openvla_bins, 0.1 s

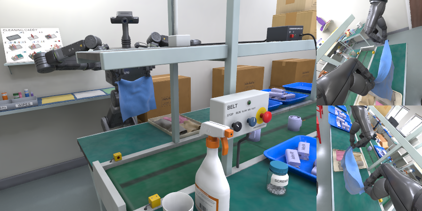R -206 -140 1144, 10 96 26, 97 -3 -26, 0, tips 15 35 123, 23 45 124, 6 42 123, -10 43 56, -22 41 51. L -62 -171 1226, 3 97 22, 28 -22 93, 0, tips 15 -31 124, 22 -43 123, 4 -42 123, -10 -43 56, -22 -42 51. Base. Camera 461, -5 -96 -27

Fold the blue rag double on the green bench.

118 130 124 128 128 128 0 128 128 128 128 128 128 128 128 128 128 128 128 128 128 128 118 130 124 128 128 128 0 128 128 128 128 128 128 128 128 128 128 128 128 128 128 128 128 128 128
